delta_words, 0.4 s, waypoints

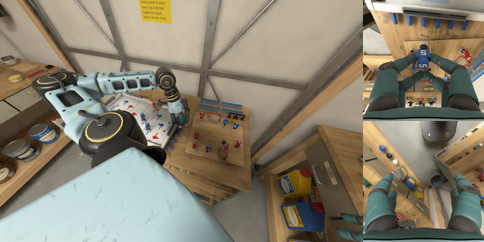R 366 313 -58, 0 100 0, -60 0 80, 112, tips 19 -66 131, 19 66 131, -19 66 131, -19 -66 131. L 10 441 371, 31 95 -10, 31 0 95, 19, tips 19 17 129, 19 -18 131, -19 -5 126, -19 5 126. Base. Head 53 50. Camera 602, 0 77 64, 100 0 0

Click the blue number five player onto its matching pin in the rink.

R right 0 tipaway 0 L left 156 up 2 away 38 cw 2 close 14t500470484i500545467m500529478r500472479 B500500500 E499500
